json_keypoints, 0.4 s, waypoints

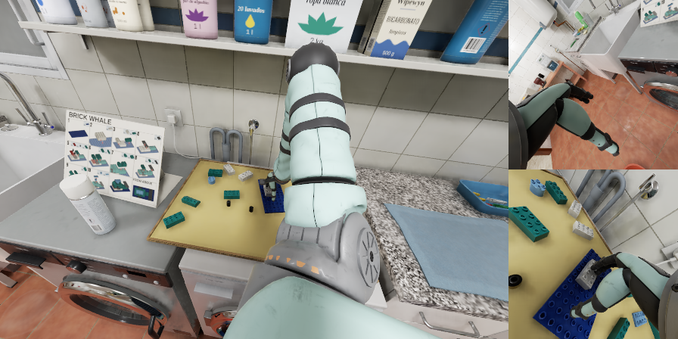R 194 -615 907, -4 7 -100, 52 -85 -8, 72, tips 13 -3 104, 20 82 106, 5 82 105. L 541 148 1095, 0 0 -100, -100 0 0, 81, tips 13 10 103, 18 -89 104, 3 -90 105. Base. Head -66 36. Camera 70 -81 1431, 28 -74 -61, -91 -41 7
{"right": {"points": [198.3, -622.8, 1026.3, 169.8, -575.8, 910.1, 217.9, -654.1, 903.2], "thumb": [12.7, -3.2, 104.2], "index": [20.2, 81.7, 105.6], "middle": [5.2, 81.5, 105.2]}, "left": {"points": [540.8, 147.9, 1214.9, 490.3, 148.0, 1095.0, 590.9, 148.1, 1094.9], "thumb": [12.7, 10.3, 103.3], "index": [17.8, -89.0, 104.3], "middle": [3.4, -89.5, 105.3]}, "base": [0.0, 0.0, 0.000], "head": [-1.150, 0.629]}

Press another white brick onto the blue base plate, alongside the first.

{"right": {"points": [197.4, -623.7, 1127.6, 169.0, -577.0, 1011.4, 216.7, -654.7, 1004.5], "thumb": [12.7, -3.8, 104.2], "index": [21.0, 81.3, 106.0], "middle": [5.0, 81.2, 105.6]}, "left": {"points": [540.4, 148.3, 1214.9, 489.8, 148.4, 1095.0, 590.4, 148.5, 1094.8]}}
